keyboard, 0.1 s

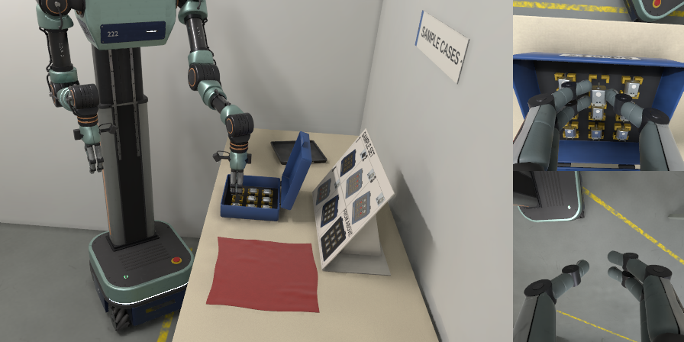R -486 718 1320, 0 100 0, 53 0 -85, 23, tips 0 -21 145, 12 20 147, -12 20 147. L -22 794 1345, 0 100 0, 6 0 100, 17, tips 0 17 145, 12 -16 146, -12 -16 147. Base. Camera 845, 3 47 88, 100 -5 0

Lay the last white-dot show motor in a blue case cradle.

L> d1 w1 x15
